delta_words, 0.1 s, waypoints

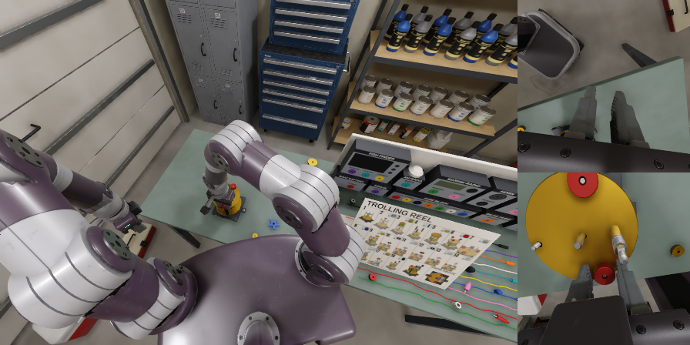R -143 768 332, -1 100 0, 95 1 -31, 32. L -409 662 211, 0 100 0, -67 0 74, 22. Base. Camera 902, 0 84 54, 100 0 0

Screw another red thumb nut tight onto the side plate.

R right 0 ccw 53 L right 0 tipaway 0 B501501500
